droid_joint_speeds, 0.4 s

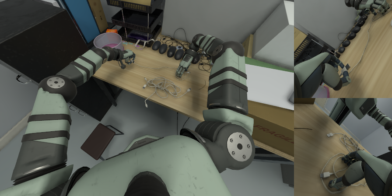R joints 108 38 7 45 -14 -95 -129, 486 -422 762, -9 -2 -100, -45 89 2, 67, tips 12 -1 105, 18 79 106, 4 79 105, -10 79 102. L joints 97 -1 63 46 15 -22 -77, 665 -108 804, 15 -25 -96, -49 82 -30, 5, tips 14 -26 90, 15 -50 92, 5 -38 53, -8 -37 47. Torso joints 568. Camera 117 -23 1282, 45 -16 -88, -33 -94 0

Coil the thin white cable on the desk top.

[0.30, 0.24, 0.04, 0.43, 0.26, 0.50, 0.44, 0.23, 0.002, 0.011, 0.000, 0.000, -0.008, 0.000, 0.001, -0.008, -0.001, 0.000, -0.010, 0.000, -0.02, -0.02, 0.01, -0.02, -0.03, 0.02, 0.00, 1.00, 0.000, 0.000, 0.000, 0.000, 0.000, 0.000, 0.000, 0.000, 0.000, 0.000, 0.000, 0.000, 0.000]
